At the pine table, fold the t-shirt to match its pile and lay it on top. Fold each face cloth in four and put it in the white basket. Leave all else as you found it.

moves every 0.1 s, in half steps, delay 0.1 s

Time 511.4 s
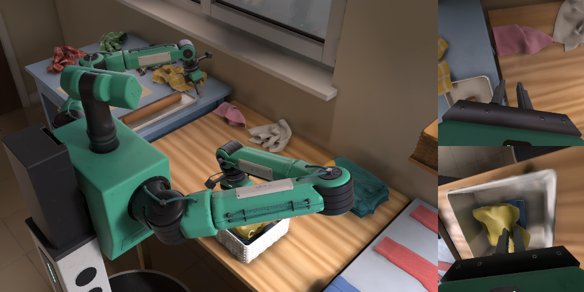C538 R521761491518597481433526569011e571681436 L479747649524597499538490408026e378698619

R488516510
R488516510
R491512508
R494508505
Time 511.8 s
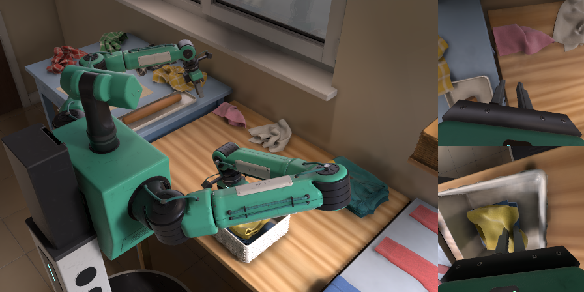C538 R518765494518597481433526569011e570684442 L479747649524597499538490408026e378698619

R496504501
hold
hold
hold
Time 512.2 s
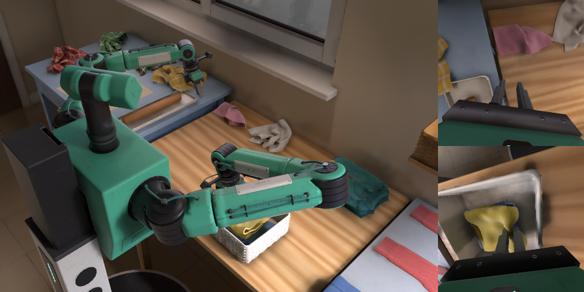C538 R518766495518597481433526569011e570684444 L479747649524597499538490408026e378698619

R500500497500500500521
hold
hold
hold
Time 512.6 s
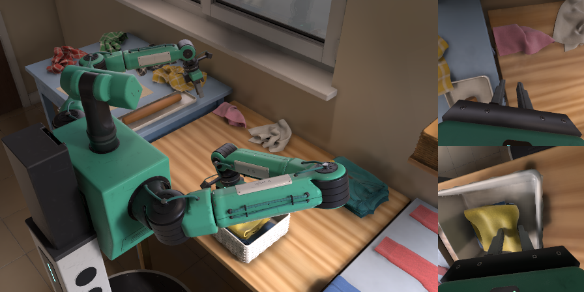C538 R518766495518597481433526569032e570685443 L479747649524597499538490408026e378698619

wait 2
R499492498
R499486498501500502500
R499476498e496482495
R497470500
R497464503501500502500
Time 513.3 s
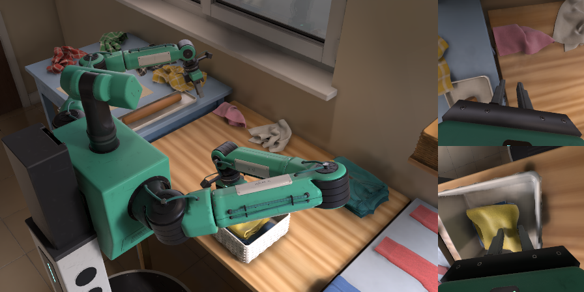C538 R518764495518597482433525569032e570683443 L479747649524597499538490408026e378698619

R497460503
R499454506504490505500
R500452513506480508500
R506448523508474509500
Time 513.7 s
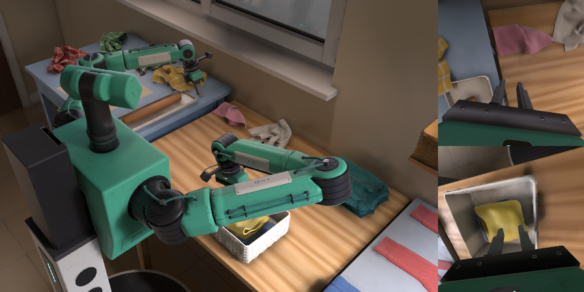C538 R517755496516597483430523568032e570678440 L479747649524597499538490408026e378698619

R513444536508474509500
R518438547509472511500
R519436555509472511500e495480494
R517446546506478508500
